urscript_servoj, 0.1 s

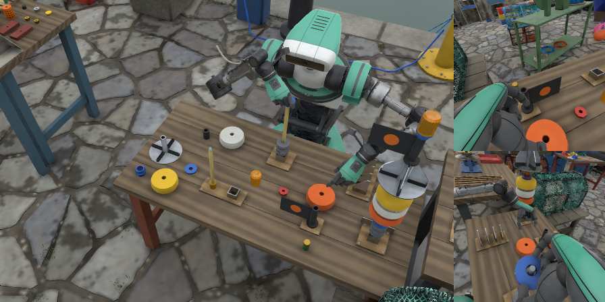R joints 111 28 -36 108 99 -97 46, 456 1 361, -35 29 -89, 71 71 -4, 32, tips 18 15 109, 16 79 108, 6 45 62, -10 43 56, -22 42 51. L joints 85 77 -43 110 95 -61 34, 607 256 183, -4 -48 -88, -100 9 0, 46, tips 15 -5 125, 15 -88 125, 6 -44 74, -10 -40 66, -21 -39 59. Torso joints 31. Base. Camera 1692 352 1523, -58 -30 -76, -44 90 -2
servoj([1.9391, 0.4912, -0.6357, 1.8881, 1.7311, -1.6937, 0.8020]) # right
rq_move(170) # right
set_thumb([0.018, 0.015, 0.109]) # right
set_index([0.016, 0.079, 0.108]) # right
set_middle([0.006, 0.045, 0.062]) # right
set_ring([-0.010, 0.043, 0.056]) # right
set_little([-0.022, 0.042, 0.051]) # right
servoj([1.4801, 1.3409, -0.7541, 1.9118, 1.6535, -1.0702, 0.5865]) # left
rq_move(134) # left
set_thumb([0.015, -0.005, 0.125]) # left
set_index([0.015, -0.088, 0.125]) # left
set_middle([0.006, -0.044, 0.074]) # left
set_ring([-0.010, -0.040, 0.066]) # left
set_little([-0.021, -0.039, 0.059]) # left
set_torso([0.031])
set_base([0.000, 0.000, 0.0000])

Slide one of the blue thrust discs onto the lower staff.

servoj([1.8441, 0.5454, -0.6595, 1.9767, 1.6993, -1.6327, 0.7840]) # right
rq_move(210) # right
set_thumb([0.018, 0.021, 0.108]) # right
set_index([0.016, 0.074, 0.107]) # right
set_ring([-0.010, 0.044, 0.055]) # right
set_little([-0.021, 0.042, 0.051]) # right
set_thumb([0.015, -0.006, 0.125]) # left
set_index([0.015, -0.087, 0.125]) # left
set_base([0.000, 0.000, 0.0001])
